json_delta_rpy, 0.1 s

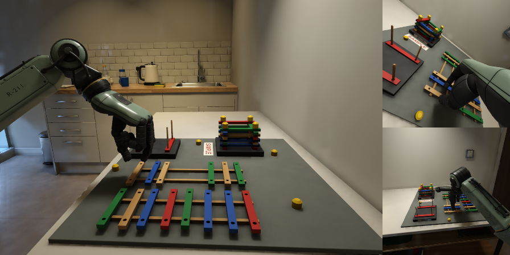R 477 187 66, -1 0 -100, 99 -14 0, 10, tips 20 35 149, 21 77 150, 8 53 89, -13 48 79. Base. Camera 605 -366 284, 2 96 -26, 100 -3 -2

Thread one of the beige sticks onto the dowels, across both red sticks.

{"arm": {"position": {"x": 0.2, "y": 0.1, "z": -0.4}}}
